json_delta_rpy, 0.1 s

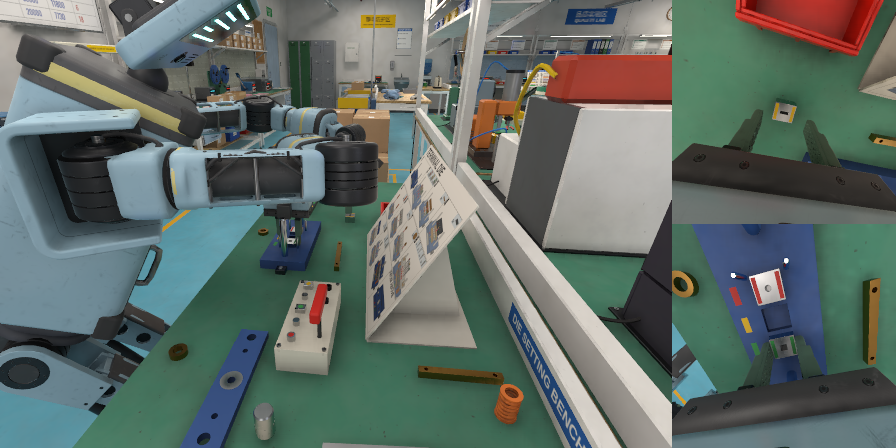R 380 -24 38, 1 1 -100, 87 -50 0, 32. L 607 105 52, 0 -1 -100, -47 -88 1, 58. Base. Camera 178 -802 449, 35 84 -42, 92 -39 0

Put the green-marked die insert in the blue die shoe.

{"right": {"grip": 0.18}, "left": {"position": {"x": 1.1, "y": -0.1, "z": -4.7}}}
